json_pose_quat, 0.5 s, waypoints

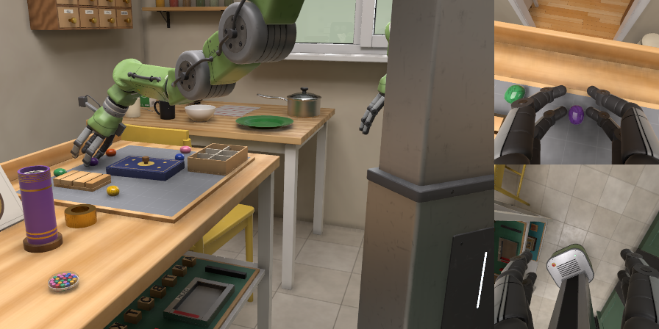R 367 -272 105, 4 2 -100, -40 -91 -3, 126, tips 18 -74 147, 18 74 147, -18 74 147, -18 -74 147. L 671 479 37, 32 47 -82, 83 -56 0, 29, tips 18 23 146, 18 -23 146, -18 -23 146, -18 23 147. Base. Camera -620 578 377, 88 -38 -29, -40 -92 0
{"right": {"position": [0.367, -0.272, 0.105], "rotation": [0.011, -0.978, 0.206, -0.017], "gripper": 0.126, "thumb": [0.018, -0.074, 0.147], "index": [0.018, 0.074, 0.147], "middle": [-0.018, 0.074, 0.147], "ring": [-0.018, -0.074, 0.147]}, "left": {"position": [0.671, 0.479, 0.037], "rotation": [0.140, -0.843, -0.445, -0.266], "gripper": 0.029, "thumb": [0.018, 0.023, 0.146], "index": [0.018, -0.023, 0.146], "middle": [-0.018, -0.023, 0.146], "ring": [-0.018, 0.023, 0.147]}, "base": [0.000, 0.000, 0.000]}

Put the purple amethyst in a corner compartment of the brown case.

{"right": {"rotation": [0.012, -0.978, 0.206, -0.018]}, "left": {"position": [0.670, 0.479, 0.037], "rotation": [0.139, -0.845, -0.442, -0.266], "gripper": 0.021, "thumb": [0.018, 0.019, 0.146], "index": [0.018, -0.019, 0.146], "middle": [-0.018, -0.019, 0.146], "ring": [-0.018, 0.018, 0.147]}}
